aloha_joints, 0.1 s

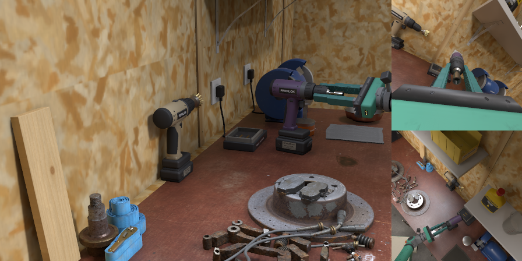R joints 147 110 -129 134 -48 -58 -66, 132 -596 1098, 52 -86 0, -76 -46 46, 40. Camera 960 485 1375, -35 -89 -28, -93 37 -3
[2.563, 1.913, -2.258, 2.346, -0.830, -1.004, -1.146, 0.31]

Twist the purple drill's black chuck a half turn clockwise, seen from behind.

[2.562, 1.911, -2.263, 2.346, -0.840, -1.014, -1.578, 0.23]
